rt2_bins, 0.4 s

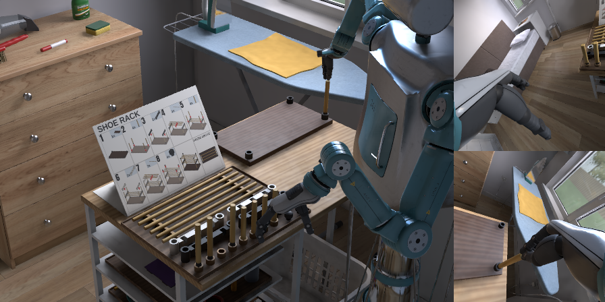R 21 -728 203, -1 -2 -100, -1 -100 2, 0, tips 14 41 124, 24 48 125, 6 50 124. L 443 309 325, 0 0 -100, -100 0 0, 96, tips 15 12 123, 21 -106 124, 4 -106 125. Base. Camera 810 1602 1362, -15 -84 -52, -98 17 0

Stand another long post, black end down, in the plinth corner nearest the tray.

0 165 164 143 127 128 149 173 127 111 130 128 143 127 128 142 129 128 128 128 128 128 128 0 128 128 128 128 128 128 128 128 128 128 128 128
